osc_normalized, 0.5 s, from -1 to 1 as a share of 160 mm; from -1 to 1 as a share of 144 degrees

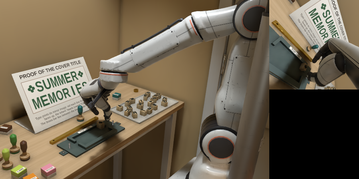R 518 64 69, 7 -43 -90, 100 4 6, 21, tips 21 36 177, 22 96 178, 9 62 106, -14 57 94, -30 55 85. Base. Camera -209 731 571, 60 -71 -37, -75 -66 5

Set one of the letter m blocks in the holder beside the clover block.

[-0.100, -0.557, 0.010, 0.096, -0.009, -0.120, 0.59, 0.000, 0.000, 0.000, 0.000, 0.000, 0.000, 0.000, 0.000, 0.000, 0.000, 0.000, 0.000, 0.000, 0.000, 0.000, 0.000, 0.000, 0.000]
